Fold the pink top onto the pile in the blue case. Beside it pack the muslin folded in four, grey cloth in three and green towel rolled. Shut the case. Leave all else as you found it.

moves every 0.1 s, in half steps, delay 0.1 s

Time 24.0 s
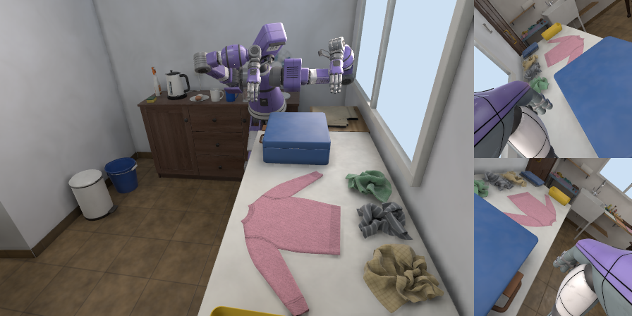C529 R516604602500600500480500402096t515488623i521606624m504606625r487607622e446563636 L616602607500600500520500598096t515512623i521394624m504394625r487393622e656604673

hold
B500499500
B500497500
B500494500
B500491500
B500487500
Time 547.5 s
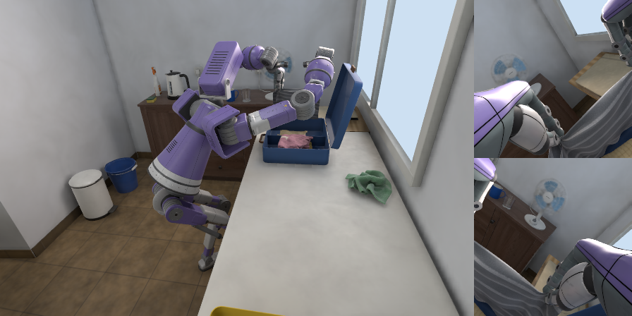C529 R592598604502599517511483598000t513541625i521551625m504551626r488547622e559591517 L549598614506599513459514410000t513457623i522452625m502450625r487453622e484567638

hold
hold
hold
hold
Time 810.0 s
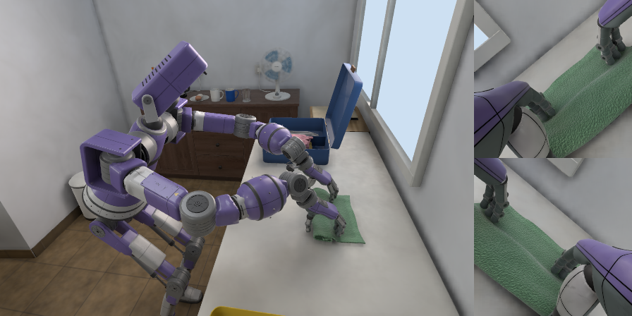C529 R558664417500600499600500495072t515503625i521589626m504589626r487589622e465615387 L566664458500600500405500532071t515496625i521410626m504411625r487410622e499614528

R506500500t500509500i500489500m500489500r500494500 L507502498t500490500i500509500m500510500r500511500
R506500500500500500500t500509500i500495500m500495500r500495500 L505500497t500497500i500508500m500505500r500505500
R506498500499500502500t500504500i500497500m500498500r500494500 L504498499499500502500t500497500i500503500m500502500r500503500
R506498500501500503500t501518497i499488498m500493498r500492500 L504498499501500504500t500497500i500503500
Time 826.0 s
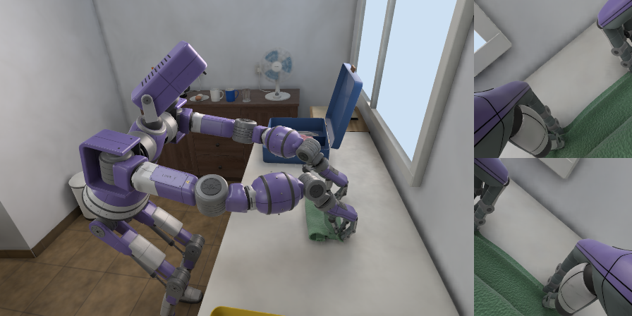C529 R572665414503600500600497496000t516536625i521550626m503550625r487548622e473613403 L580664454503600499405503532000t517463625i522449626m503454624r487453622e499613511

Lt504462480
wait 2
R499500497 L497500501
R494488498 L495488503
R492474500 L492476504501502503500
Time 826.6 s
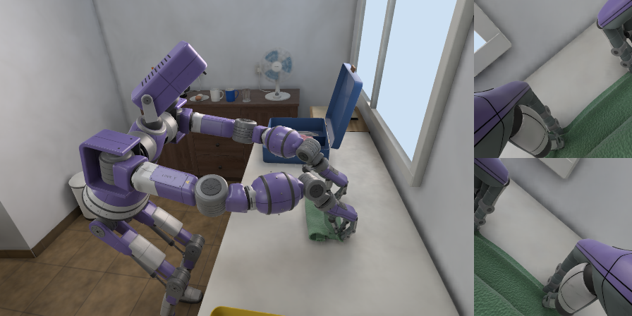C529 R572664414502600500600498496000t516536625i521551626m503550625r487548622e473613402 L579664454502600499405502532000t517463625i522449626m503455623r487453622e499613513

R487462500499500502500 L490464505
R485458502i497476488 L484460505501500503500i496525487
R482462503 L481462507
R480464502501500503500 L479462506
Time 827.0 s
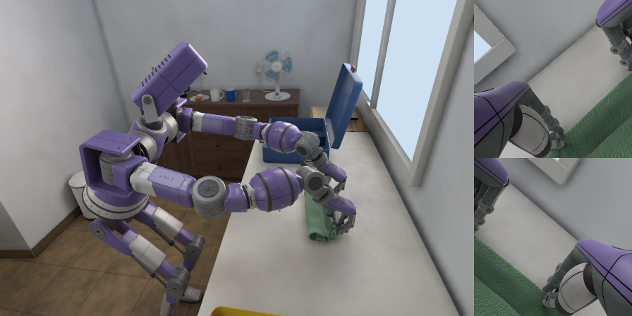C529 R570658415502600499600498496000t516537625i521551626m503550625r487548622e472611398 L577658455501600500405501533000t517462624i522448626m504458622r487453622e499611516

R479466502 L477466505
R476464503 L477466507501498503500
R475466505499500502500 L477468507
R475468505501498504500 L475466507501500504500
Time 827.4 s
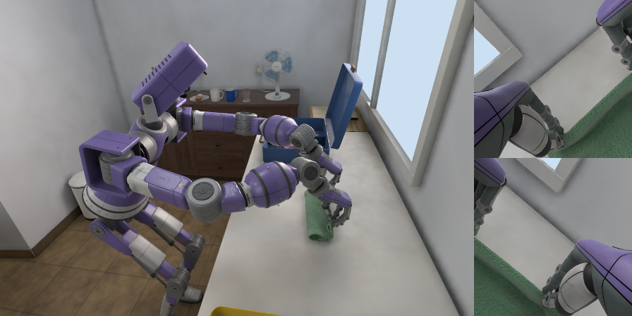C529 R565649416501600500600499496000t516536625i522550626m504549625r487548622e469609391 L572650457500600501405500532000t517462624i522448626m504460621r487453622e500608522

R475470505 L475468507
R474468504 L473468506
R471470506501500503500e490482478 L471470506501500503500e502480521
R471472506501500504500 L472472508501500504500
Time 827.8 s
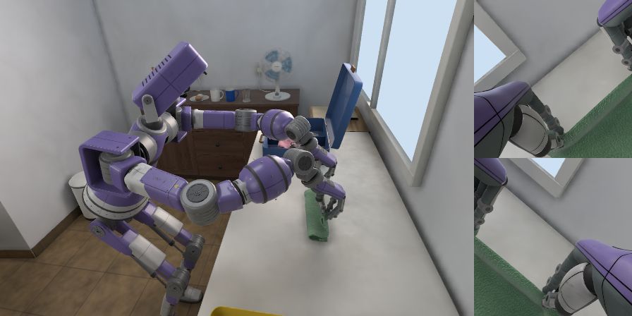C529 R560643417499600500600501496000t516536625i522550626m504549625r487548622e468607388 L567644458499600501405499532000t517462624i522448626m504460621r487453622e500606526

R471472506 L472472508
R475476505 L475478507
R480484502501500503500 L480482504501500503500
R489494501
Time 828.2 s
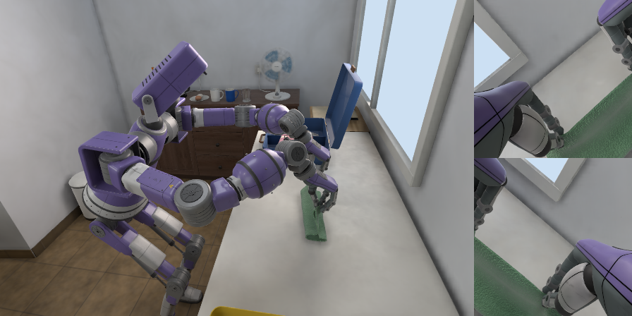C529 R554637418498600500600502496000t516536625i522550626m504549625r487548622e465604384 L561638459497600501405497532000t517462624i522448626m504460621r487453622e500603530

R496498499
hold
R500500500
hold
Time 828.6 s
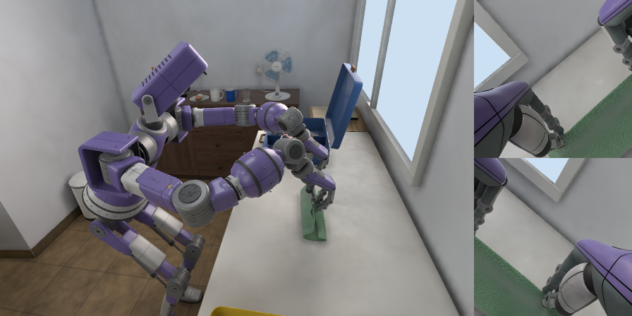C529 R553637418497600501600503496000t516536625i522550626m504549625r487548622e465604383 L560637459496600501405496532000t517462624i522448626m504460621r487453622e500602530

hold
hold
hold
hold
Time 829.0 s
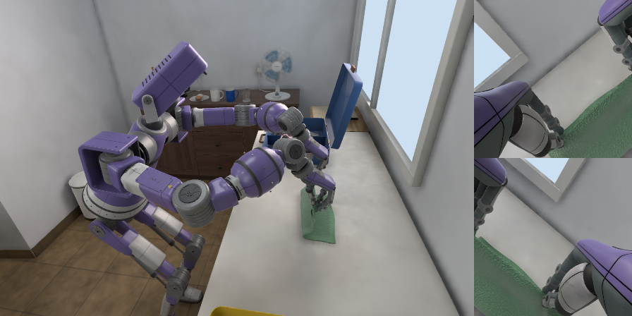C529 R553637418497600501600503496000t516536625i522550626m504549625r487548622e465604383 L560637459496600501405496532000t517462624i522448626m504460621r487453622e500602530

hold
hold
hold
R498500499501500504500 L497498501501500504500
R497498501501500509500 L497498501501500509500
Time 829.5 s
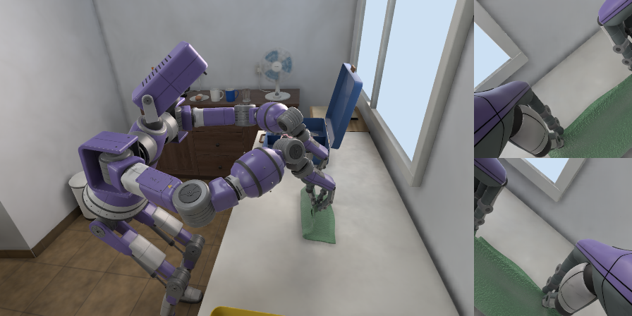C529 R553637418496600501600504496000t516536625i522550626m504549625r487548622e465604384 L560637459496600501405496532000t517462624i522448626m504460621r487453622e500602530

R497496501502500513500 L497498501502500513500
R497496501502500515500 L497498501502500513500
R496498501502500515500 L496496501502500515500
R496498501502500515500 L496496501503500516500
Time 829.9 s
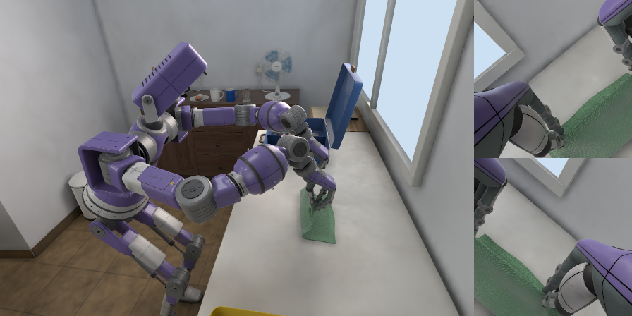C529 R552636418487599502599513496000t516536625i522550626m504549625r487548622e468601387 L559636459487599502406487531000t517462624i522448626m504460621r487453622e501601527

R497498501503500516500 L496496501503500516500
R497496501503500516500 L496498499503500516500
R495498503502500513500 L497500501502500513500
R497498501501500511500 L498498499501500509500
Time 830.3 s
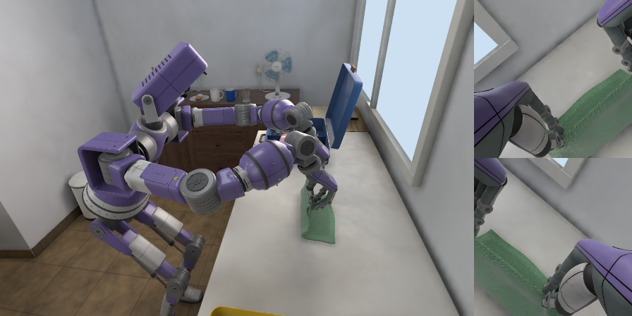C529 R551636419477597504597523496000t516536625i522550626m504549625r487548622e470600391 L558636459477597504408477531000t517462624i522448626m504460621r487453622e501599523

R498500499 L497498501501500504500
hold
hold
R500500500
